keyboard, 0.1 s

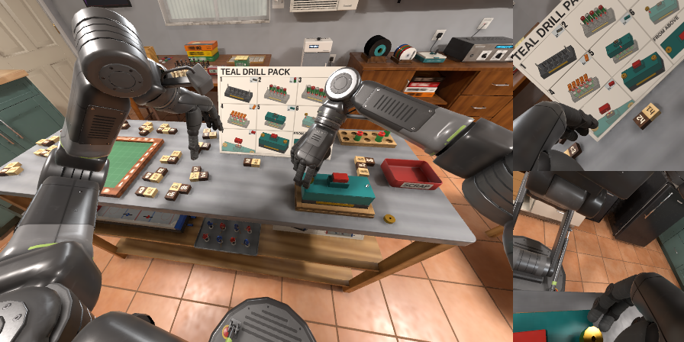R 129 356 302, 0 100 0, -68 0 -73, 32, tips 16 22 124, 24 71 125, 6 69 125, -10 42 60, -22 40 54. L -129 247 340, 0 100 -1, -31 -1 -95, 96, tips 15 12 123, 21 -106 124, 4 -106 125, -13 -107 122, -28 -104 102. Base. Head 18 40. Camera 414, -3 73 68, 100 4 0

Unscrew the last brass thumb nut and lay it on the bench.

R> e11 ring 0 1 2 L> d1
